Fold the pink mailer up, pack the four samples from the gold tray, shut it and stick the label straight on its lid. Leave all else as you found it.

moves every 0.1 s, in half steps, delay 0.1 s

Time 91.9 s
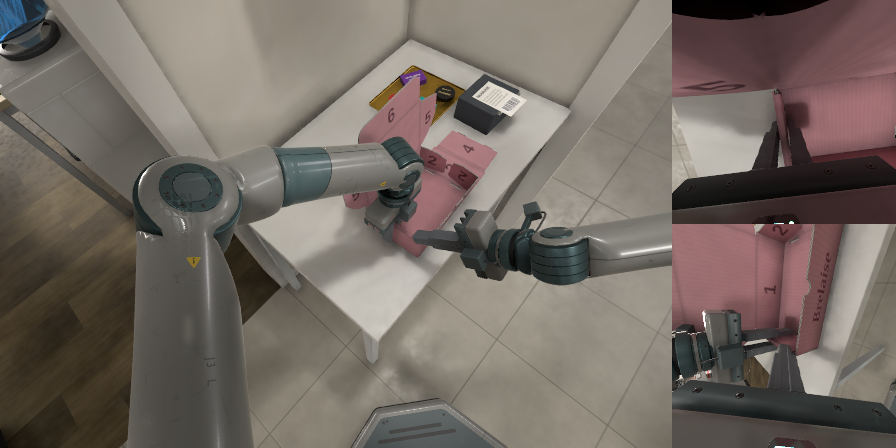C561 R527667331436562546543578455000e652607297 L515684341500600501566499575017e451578299

R494536503
R496526501
R497516500
R497508500
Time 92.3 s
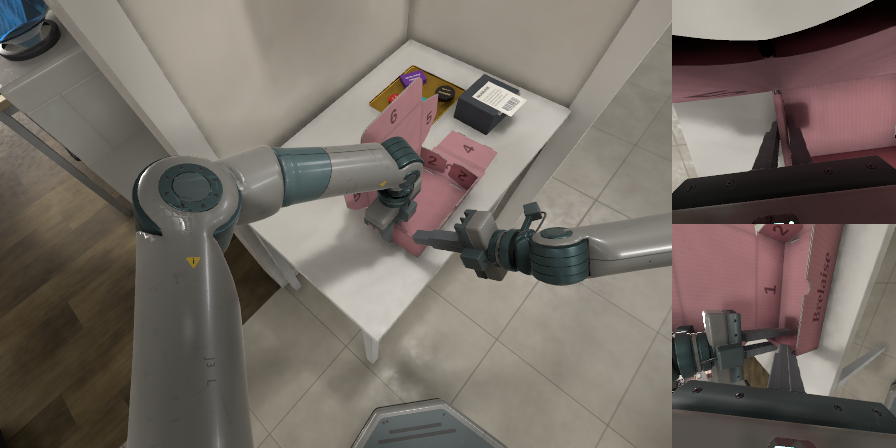C561 R527667331436562546543578455000e652607297 L514684341500600501566499575017e451578298

R497504500
R497502500
hold
hold
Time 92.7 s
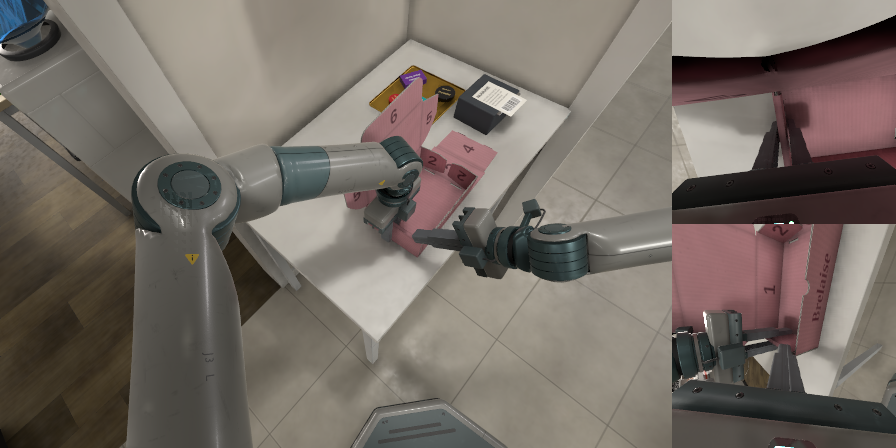C561 R527667331437563545544577454000e652606298 L514684341500600500566500575017e451578298

hold
R500494497 L499500499500500500484
R506482495499498496500
R532466484503494480500e508434509
